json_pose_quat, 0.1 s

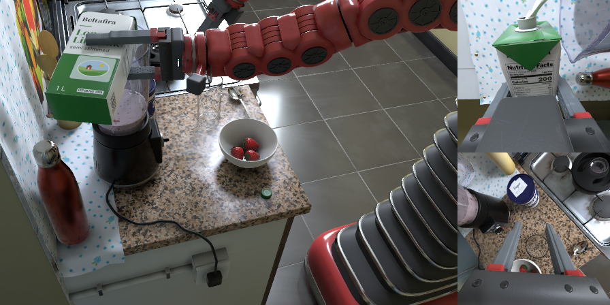R 705 -315 235, 49 -12 -86, -68 -67 -29, 42. L 942 -59 410, 98 -17 -2, -3 -7 -100, 59. Camera 948 553 846, -25 -62 -74, -95 30 7
{"right": {"position": [0.705, -0.315, 0.235], "rotation": [0.048, -0.878, 0.402, -0.256], "gripper": 0.042}, "left": {"position": [0.942, -0.059, 0.410], "rotation": [0.429, -0.481, 0.528, -0.553], "gripper": 0.059}}

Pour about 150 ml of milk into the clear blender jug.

{"right": {"position": [0.704, -0.315, 0.235]}, "left": {"position": [0.941, -0.058, 0.412], "rotation": [0.431, -0.479, 0.527, -0.554], "gripper": 0.049}}
